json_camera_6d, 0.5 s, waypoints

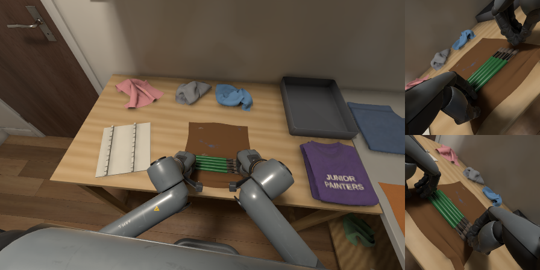R 136 125 644, 1 57 82, -11 -82 57, 0, tips 16 44 121, 24 54 125, 6 51 124, -13 52 121. L -51 139 673, -1 62 79, -27 76 -60, 16, tips 17 -31 124, 25 -64 125, 6 -63 125, -14 -63 121. Base. Head 8 55. Camera 650, 0 -57 -82
{"right": {"position": [0.136, 0.125, 0.644], "rotation": [-0.994, 0.100, -0.053, -0.112, -0.816, 0.567], "gripper": 0.000, "thumb": [0.016, 0.044, 0.121], "index": [0.024, 0.054, 0.125], "middle": [0.006, 0.051, 0.124], "ring": [-0.013, 0.052, 0.121]}, "left": {"position": [-0.051, 0.139, 0.673], "rotation": [0.964, 0.211, -0.161, -0.265, 0.756, -0.598], "gripper": 0.016, "thumb": [0.017, -0.031, 0.124], "index": [0.025, -0.064, 0.125], "middle": [0.006, -0.063, 0.125], "ring": [-0.014, -0.063, 0.121]}, "base": [0.000, 0.000, 0.000], "head": [0.139, 0.961]}

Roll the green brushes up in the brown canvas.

{"right": {"position": [0.136, 0.145, 0.642], "rotation": [-0.993, 0.101, -0.055, -0.114, -0.816, 0.567], "gripper": 0.040, "thumb": [0.015, 0.019, 0.122], "index": [0.026, 0.075, 0.126], "middle": [0.006, 0.075, 0.126], "ring": [-0.015, 0.071, 0.121]}, "left": {"position": [-0.051, 0.141, 0.664], "rotation": [0.962, 0.223, -0.157, -0.272, 0.764, -0.585], "gripper": 0.023, "thumb": [0.017, -0.027, 0.124], "index": [0.026, -0.066, 0.125], "middle": [0.006, -0.066, 0.125], "ring": [-0.014, -0.066, 0.121]}, "base": [0.000, 0.000, 0.000], "head": [0.139, 0.961]}
